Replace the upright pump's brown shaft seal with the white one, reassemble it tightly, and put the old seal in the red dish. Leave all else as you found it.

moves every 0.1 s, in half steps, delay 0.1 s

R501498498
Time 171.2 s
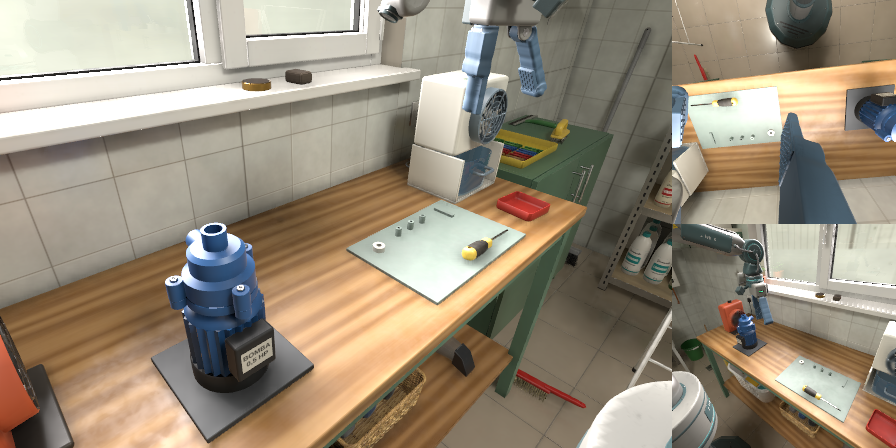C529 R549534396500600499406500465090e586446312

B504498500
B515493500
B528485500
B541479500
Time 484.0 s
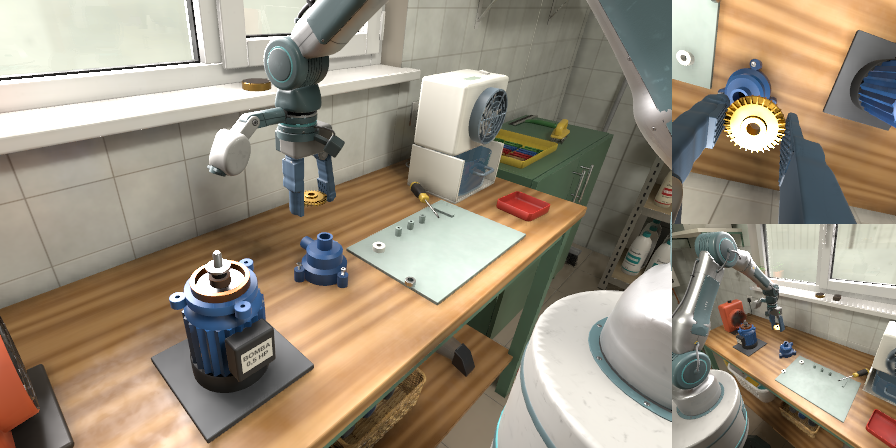C529 R486591416500600499427500431058e546469372

R524580539
R518570524
R510552512
R506532505
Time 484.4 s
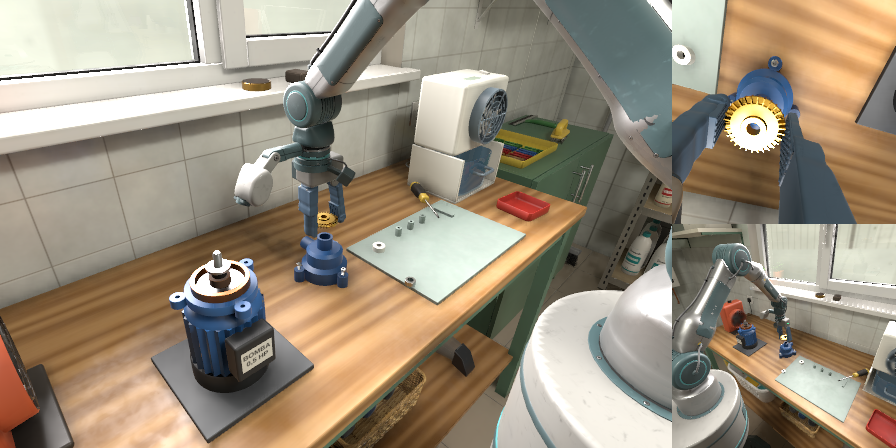C529 R490606423500600499427500431058e543476378

R504514501
R504502499
hold
hold
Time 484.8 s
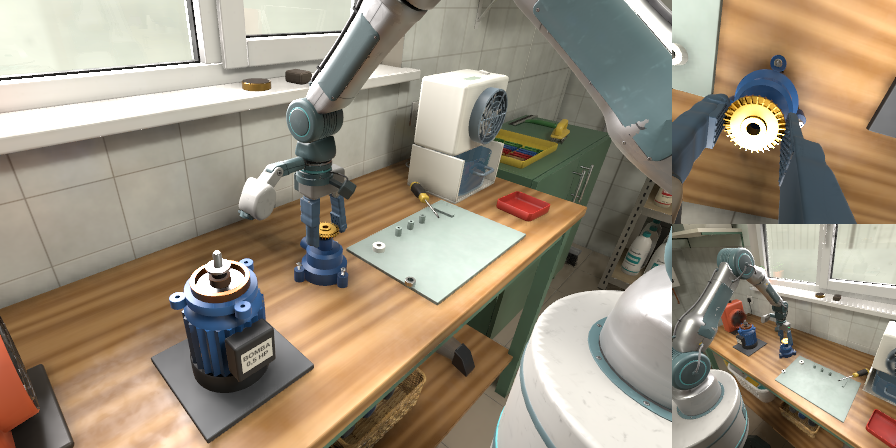C529 R491611424500600500427500431058e542478380

hold
R501500498
R501506498
R501510498
R503508497
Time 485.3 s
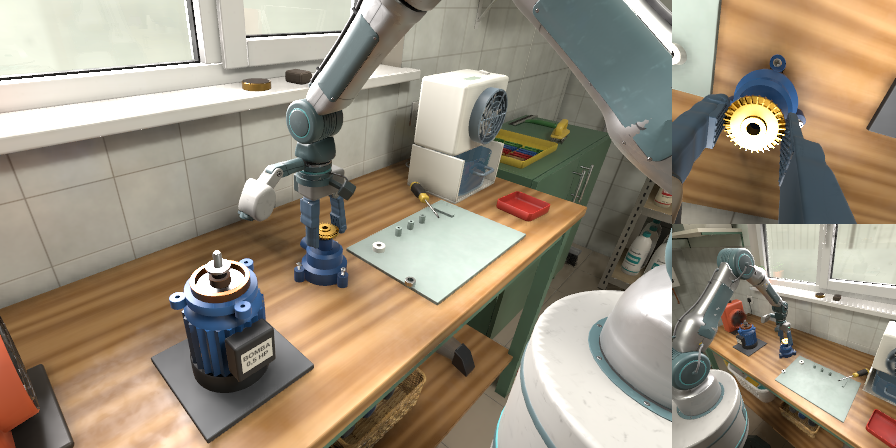C529 R490612424500600500427500431058e541479380

R503506497
R503502497
R502500499
hold
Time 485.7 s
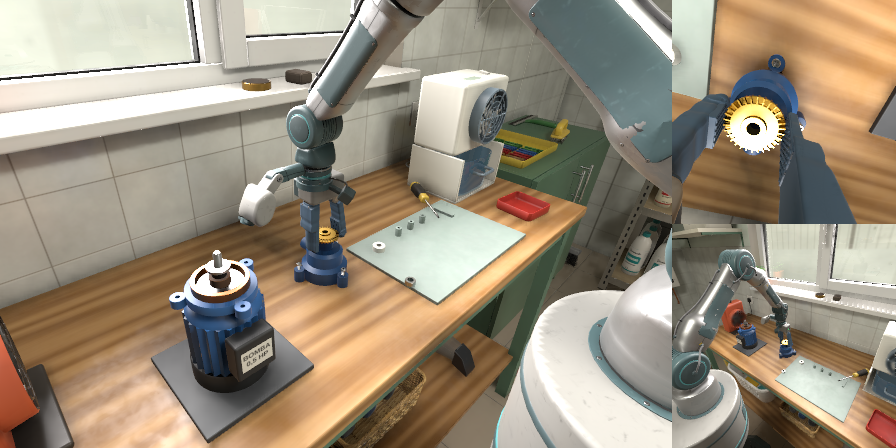C529 R490614424500600500427500431058e541480381

hold
hold
R504498499500500500510
hold
hold
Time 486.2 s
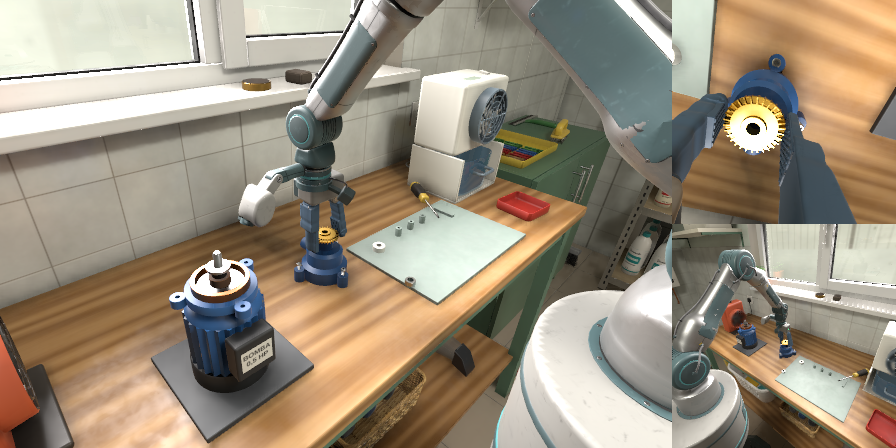C529 R490614424500600500427500431066e541480381

hold
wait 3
R501492498
R501484498
R501464496
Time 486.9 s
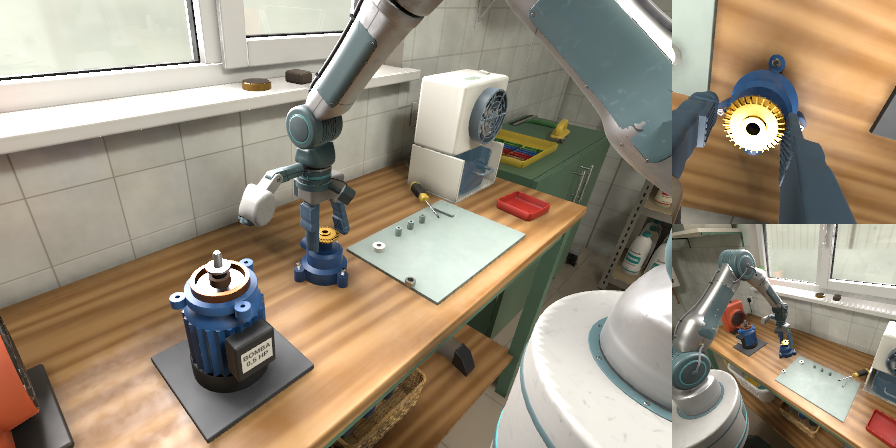C529 R490614424500600500427500431068e541480381

R500446494
R494424487
R492410479
R484406467
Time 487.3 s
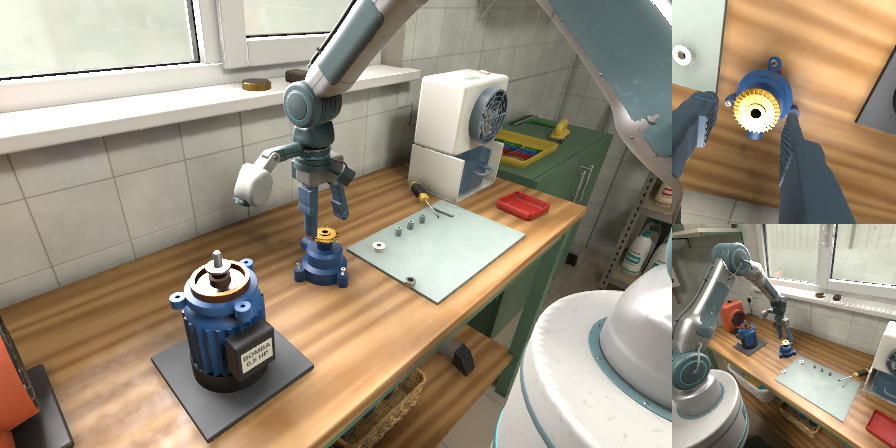C529 R489599421500600500427500431068e545472375

R478412452
R471422438
R466430429
R462440421
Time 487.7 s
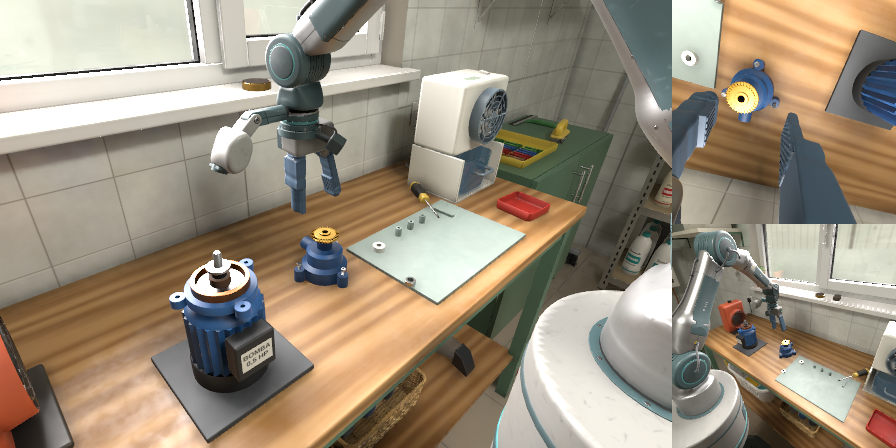C529 R483583410500600501427501431068e548464365

R459448416
R458458412
R456466409
R454476407499500502500
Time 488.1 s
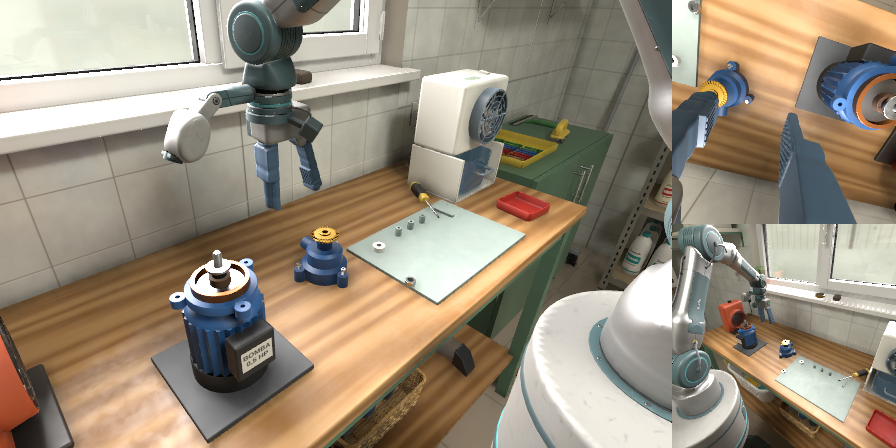C529 R475575394501600501427501431068e548462357

R453482405
R453490405
R453494405
R458498414
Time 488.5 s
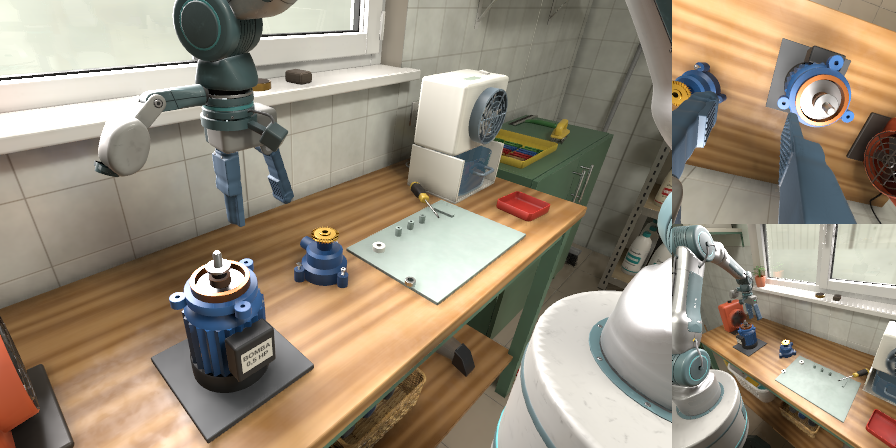C529 R463572372500600501427501431068e544462347

R464498427
R476500447
R486498467
R495498485
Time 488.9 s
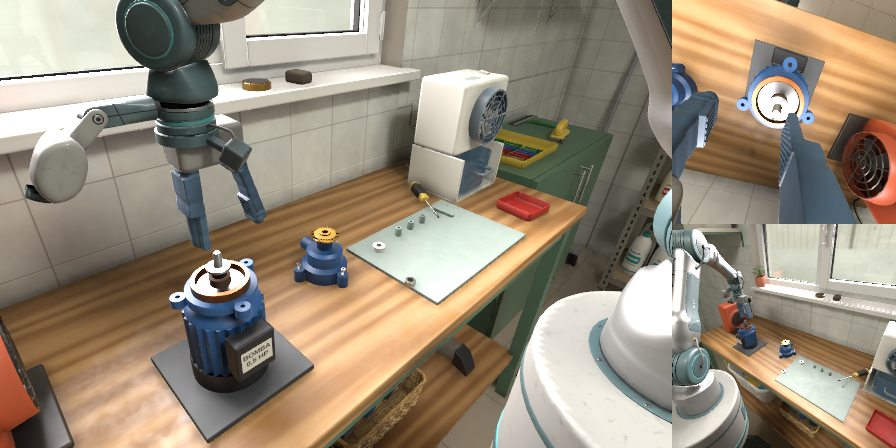C529 R457572361500600501427501431068e541463343

R500498494
hold
hold
R502504499500500500476
R502512499
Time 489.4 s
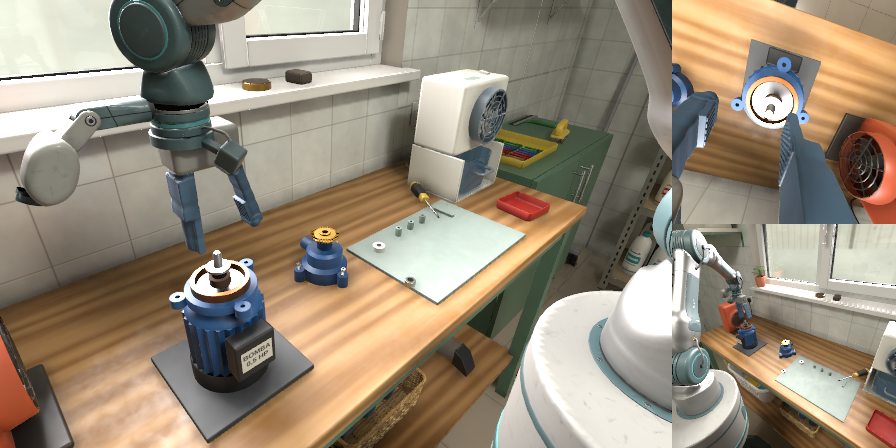C529 R457572360500600500427500431068e540463343

R502526499
R504536499
R504542499
R504540499
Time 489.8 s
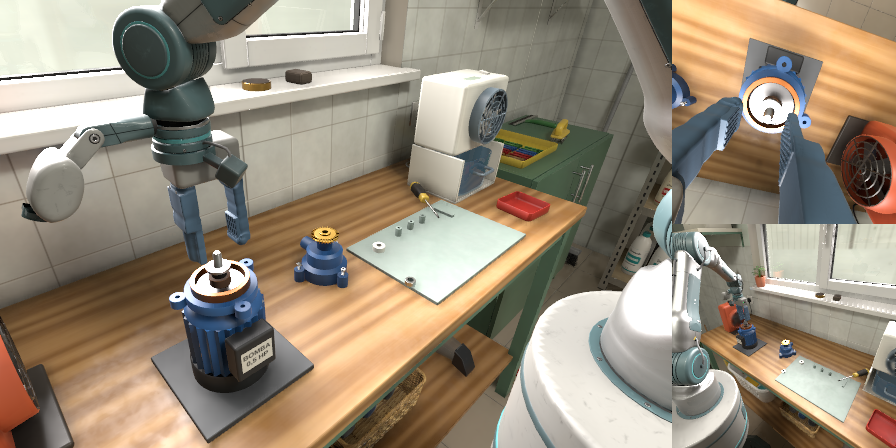C529 R457579360500600500427500431044e537466343

R504534499
R504522499
R504512499
R504506501
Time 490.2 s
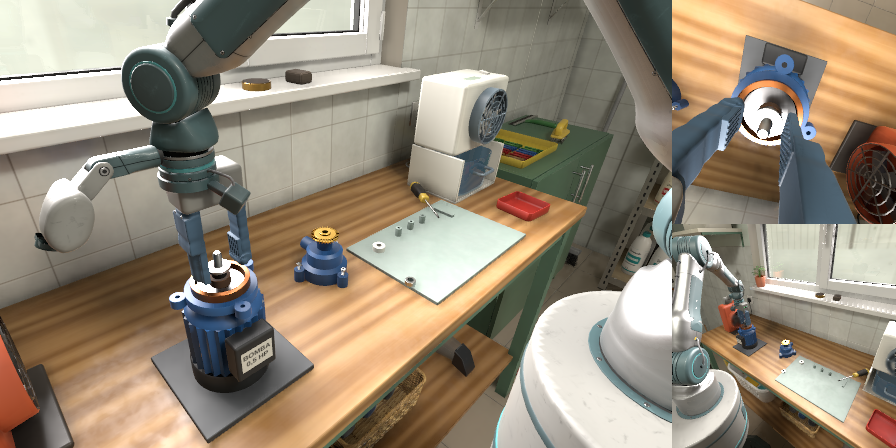C529 R457585360500600500427500431044e535468344

hold
hold
hold
R501496498500500500460
R501496498500500500460
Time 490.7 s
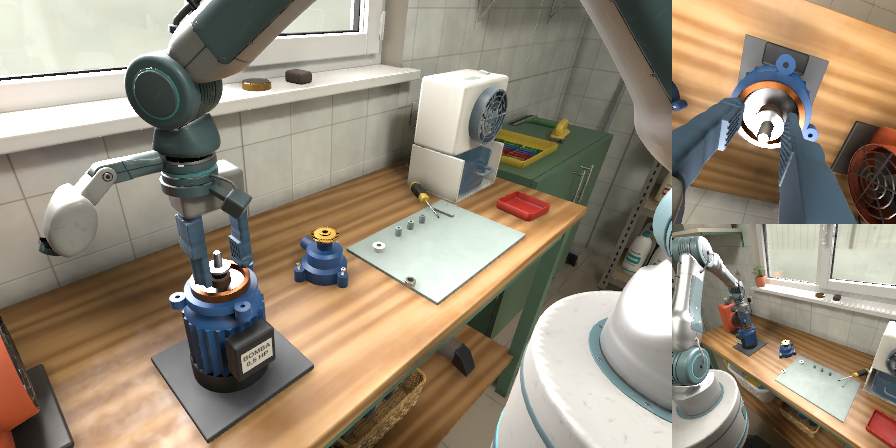C529 R457586360500600500427500431044e535468344

R503496497500500500460
R504498499500500500460
hold
hold
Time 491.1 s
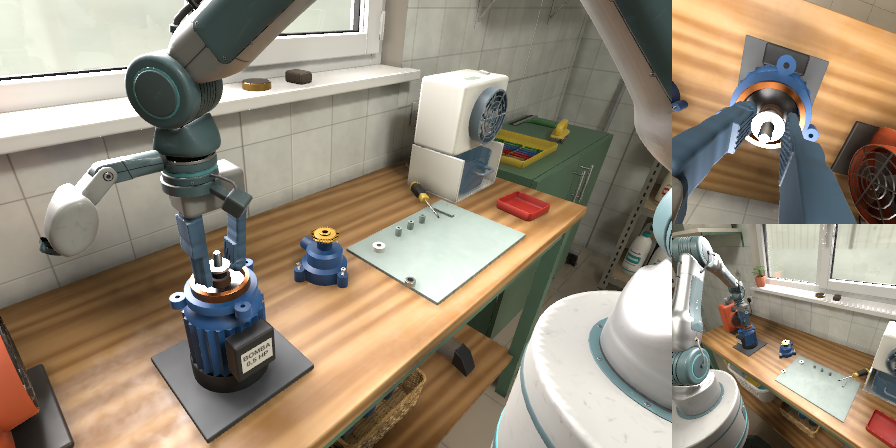C529 R457587361500600500427500431031e535468344

hold
hold
hold
hold
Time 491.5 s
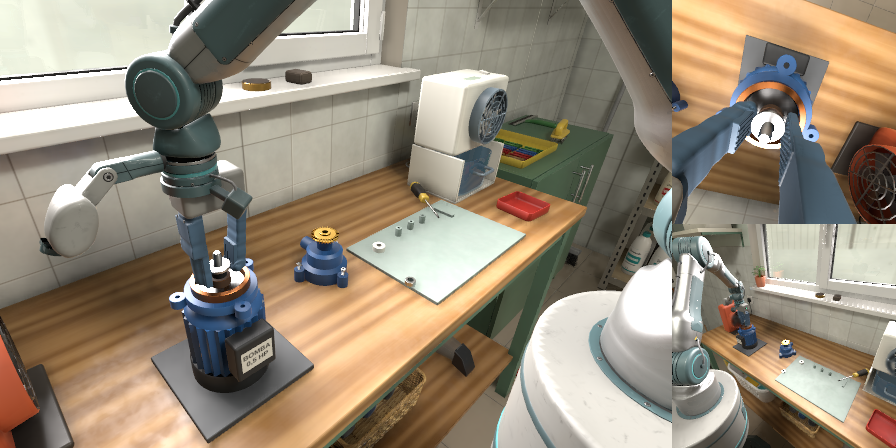C529 R457587361500600500427500431031e534468344

R501492498
R501486498
R501474498
R501462498
R502448499
